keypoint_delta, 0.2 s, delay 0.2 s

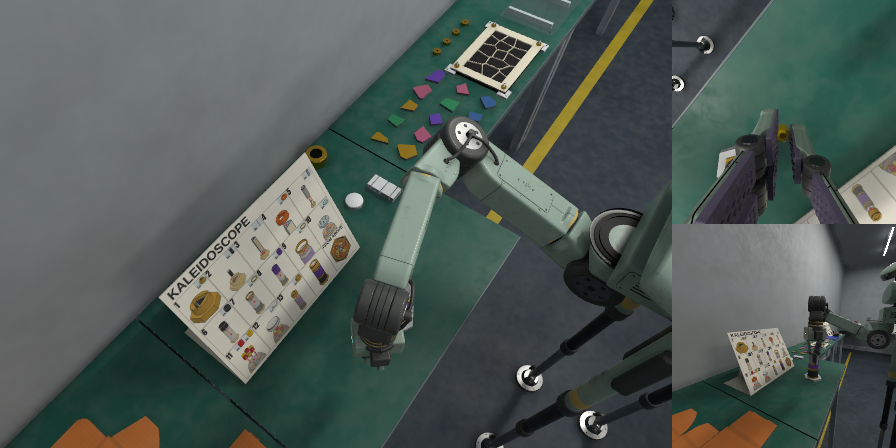R 45 930 275, -1 100 -1, -100 -1 -9, 9. Base. Camera 1088, -2 85 52, 100 3 0

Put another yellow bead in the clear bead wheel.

R548457593498500500507500501
